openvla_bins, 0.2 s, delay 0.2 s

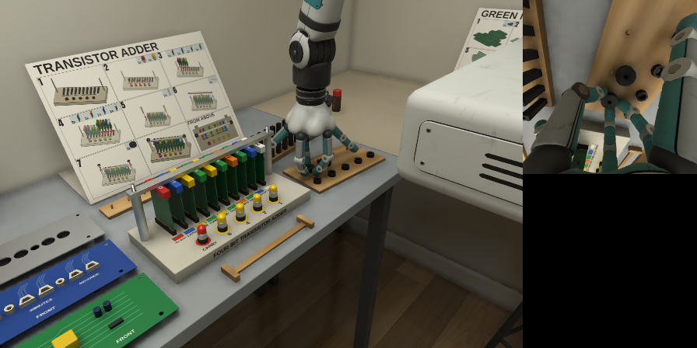R 105 -19 855, 4 86 50, 11 49 -86, 24, tips 0 -20 148, 113 -37 129, 12 16 148, -11 16 148, -110 -36 131. Base. Camera 441, -4 -86 -50

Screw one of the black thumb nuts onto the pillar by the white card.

125 111 117 128 127 127 9 128 132 125 126 129 130 126 125 125 130 124 125 132 129 132 128 128 128
